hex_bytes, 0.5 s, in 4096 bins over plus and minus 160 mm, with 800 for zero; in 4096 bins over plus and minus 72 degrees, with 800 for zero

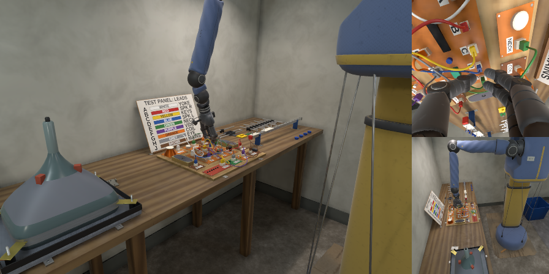R 31 430 1388, 20 94 28, -47 -16 87, 14, tips 0 -19 177, 15 17 178, -15 17 178. Base. Camera 1232, 0 29 96, 100 0 0

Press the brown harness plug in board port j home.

7DF81752881280380AE8E800800800800800800800800800800800800
